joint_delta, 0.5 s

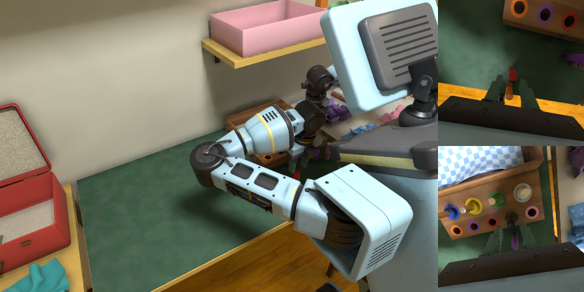R joints 138 21 -98 97 -82 84 -104, 518 -52 117, 9 1 -100, -1 -100 -1, 36. L joints 120 35 -77 134 92 -100 98, 367 114 108, 8 -1 -100, -1 -100 1, 36. Torso joints 322. Base. Camera -148 611 762, 72 -31 -63, -44 -89 -7

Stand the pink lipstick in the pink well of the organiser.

R508540505583499501538500 B500500500
